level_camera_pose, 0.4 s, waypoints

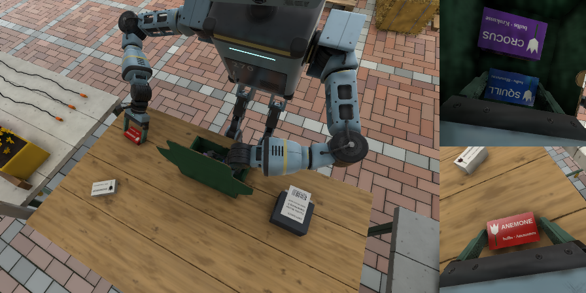R -457 806 529, -37 77 -52, -81 0 59, 110. L -34 805 332, -30 94 14, 46 1 89, 94. Base. Camera 828, -5 87 49, 100 6 0
R386702382463577448419500559110 L491701333470594514546501589094 B500500500

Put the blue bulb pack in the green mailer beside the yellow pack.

R386701382462577448419500559092 L492701333470594514546501589109
